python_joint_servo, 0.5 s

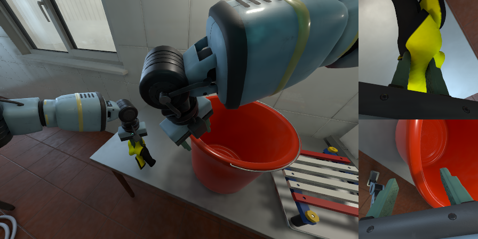R joints 149 9 -105 108 -72 94 55, 408 -51 357, 25 -35 -91, 52 -74 42, 66. L joints 121 33 -117 88 99 -68 70, 548 202 142, 1 0 -100, -32 95 0, 23. Torso joints 442. Base. Head 0 40. Camera 179 0 614, 77 0 -64, 0 -100 0
right.servo_j([2.594, 0.163, -1.826, 1.885, -1.254, 1.640, 0.965])
right.gripper.move(0.066)
left.servo_j([2.116, 0.572, -2.039, 1.534, 1.719, -1.189, 1.227])
left.gripper.move(0.023)
torso.move(0.442)
base.move(0.000, 0.000, 0.000)
head.move(0.001, 0.697)

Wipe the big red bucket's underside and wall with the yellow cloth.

right.servo_j([2.545, 0.189, -1.877, 1.937, -1.324, 1.593, 0.994])
left.servo_j([2.116, 0.573, -2.039, 1.536, 1.719, -1.188, 1.226])
left.gripper.move(0.013)
